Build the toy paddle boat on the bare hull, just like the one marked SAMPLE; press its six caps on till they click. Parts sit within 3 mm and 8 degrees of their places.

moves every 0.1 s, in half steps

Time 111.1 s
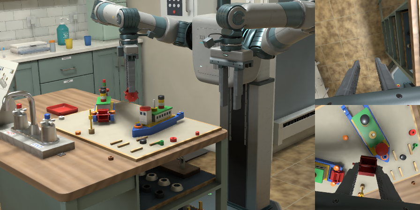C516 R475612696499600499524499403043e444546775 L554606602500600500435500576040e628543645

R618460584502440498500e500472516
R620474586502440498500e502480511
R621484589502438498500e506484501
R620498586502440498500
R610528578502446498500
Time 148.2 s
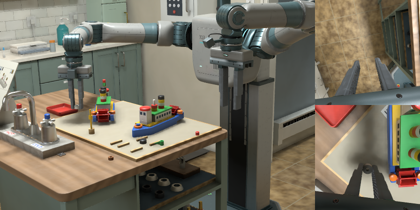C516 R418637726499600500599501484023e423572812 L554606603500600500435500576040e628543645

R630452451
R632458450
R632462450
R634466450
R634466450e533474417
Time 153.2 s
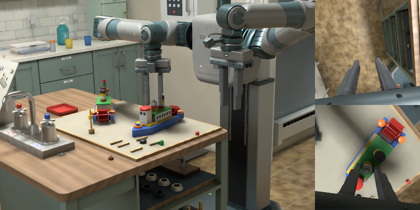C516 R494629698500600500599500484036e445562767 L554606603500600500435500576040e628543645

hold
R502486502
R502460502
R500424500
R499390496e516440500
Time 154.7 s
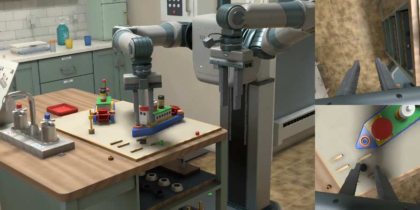C516 R486635663501600502599499514036e466570745 L554606603500600500435500576040e628543645

R489570457e549542464
R495538478
R497514493498498502500
hold
hold
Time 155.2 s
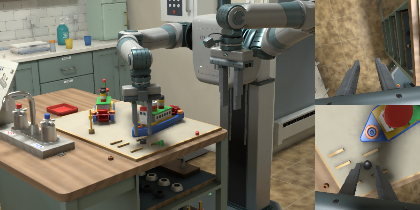C516 R485644657500600501598500518036e472575741 L554606603500600500435500576040e628543645

hold
R502516502
R501532504498500500500
R501542504
R499538504
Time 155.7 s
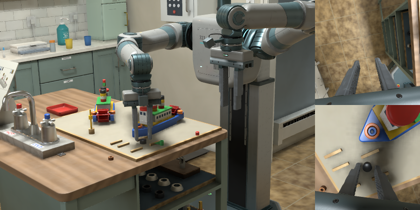C516 R485649657500600500598500519036e471577741 L554606602500600500435500576040e628543645

R499524504
hold
hold
hold
R501498504500500500464
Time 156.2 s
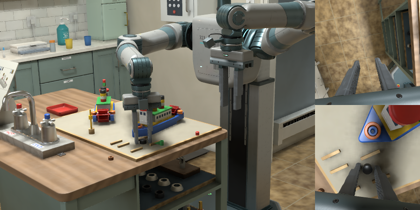C516 R485652657500600500598500518034e471579741 L554606602500600500435500576040e628543645

hold
hold
hold
R500494502
R501474504
R502450511
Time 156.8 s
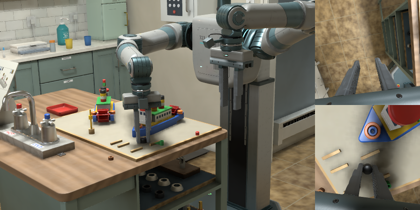C516 R485651657500600500598500518023e471579741 L554606602500600500435500576040e628543645

R508424530500504500500
R512408554500510500500e458442532
R518402576500514500500
R521404589500518500500
R523412597502518498500
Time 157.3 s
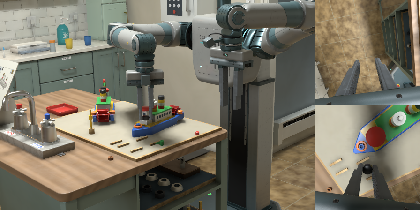C516 R488631669499600499599501510023e461567749 L554606603500600500435500576040e628543645

R524418602502520498500
R527434609502520498500e448456560
R528448613502522498500e449462560
R526466604503520497500e458472552
R522478585503516497500
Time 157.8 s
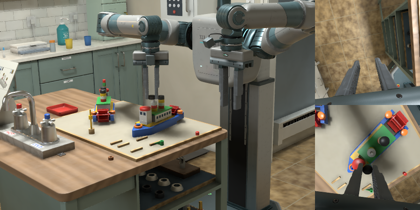C516 R493619690499600499600501495023e450557763 L554605603500600500435500576040e628543645

R513490552
hold
R502498509
hold
hold
hold
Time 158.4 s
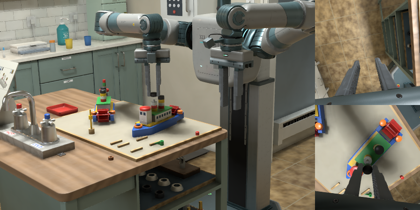C516 R494619695500600500600500493023e447556766 L554606602500600500435500576040e628543645

R501502506
R500506510
R501508513
R501508515
R501508513
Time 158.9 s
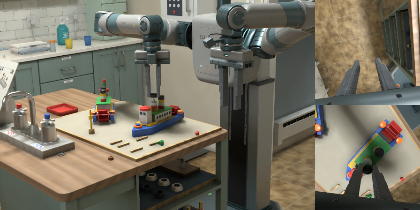C516 R494620696500600500600500493023e446557767 L554606602500600500435500576040e628543645

R501508513
R502510511
R500510508
R501512506
R499512504
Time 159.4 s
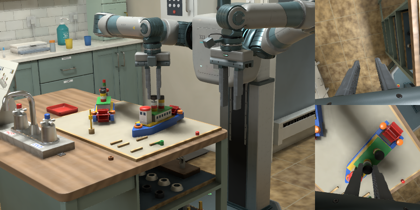C516 R495623698500600500600500493023e445559767 L554606602500600500435500576040e628543645

R501514504
R499514504
R501514504
R501512504
R502516502
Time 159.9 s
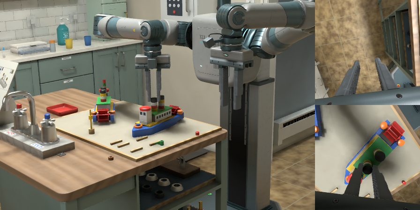C516 R494625698500600500600500493023e445560767 L554606603500600500435500576040e628543645

R502520502
R501524504
R501528504
R501528504
R500498502
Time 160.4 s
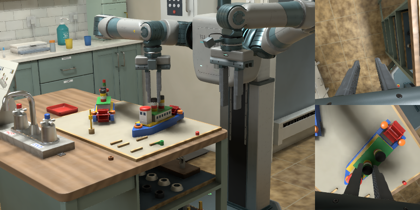C516 R494626698500600499600500493024e445561767 L554606603500600500435500576040e628543645

hold
R500494502500500500500 L500498502
hold
hold
hold
R501498504
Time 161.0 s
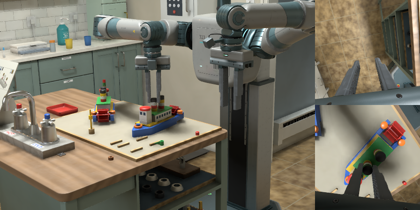C516 R494626697500600500600500493023e445561767 L554606602500600500435500576040e628543645

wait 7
R499498504500500500510
hold
hold
hold
R502494502
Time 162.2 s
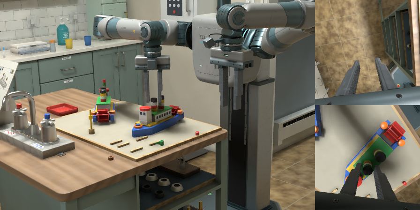C516 R494626698500600500600500493033e445561767 L554606603500600500435500576040e628543645

R502472502
R496448501
R462442496
R426454490
R393480484
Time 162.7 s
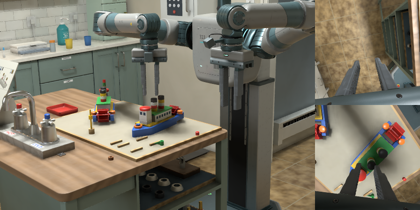C516 R490618697500600500600500493033e444557769 L554606602500600500435500576040e628543645

R375498480
R369512479e481518520
R369516479e487514513
R372516477
R369516479
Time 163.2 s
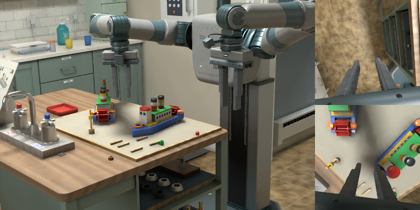C516 R463619692501600500600499493033e440560774 L554606602500600500435500576040e628543645

R369516479
R371516479
R391512482
R417510485
R450504493
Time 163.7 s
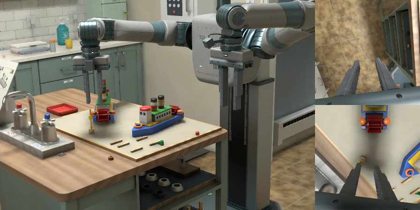C516 R438623687501600500600499493033e441564772 L554606602500600500435500576040e628543645

hold
hold
R500498502500500502500
hold
hold
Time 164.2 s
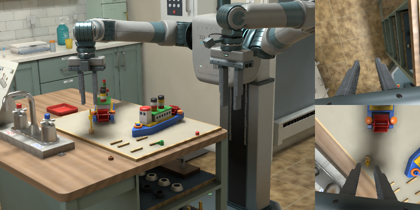C516 R435623687500600500600500493033e441564772 L554606602500600500435500576040e628543645

R502508502500500500492
R502522502
R503552503e499528496
R502576502e497542495
R501578504e497542495
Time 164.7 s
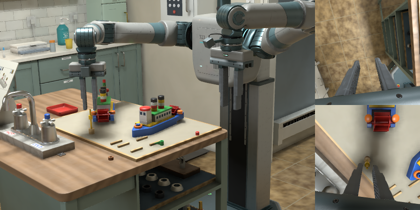C516 R435630687500600500600500493025e440568772 L554606602500600500435500576040e628543645

R499558504
R499530504
R502510502
hold
hold
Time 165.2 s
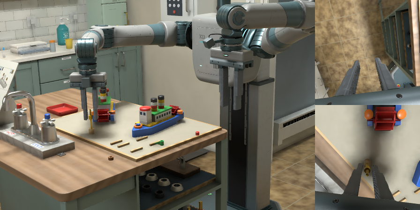C516 R435638687500600500600500493025e440572772 L554606602500600500435500576040e628542645

hold
R499498504500500500497
hold
R501498504500500500497
hold
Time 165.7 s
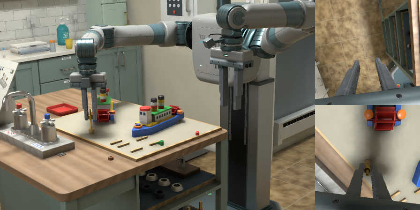C516 R435638687500600500600500493019e440572772 L554606602500600500435500576040e628542645

R502498502500500500497
hold
R500498502500500500497
hold
R499498504498500500497
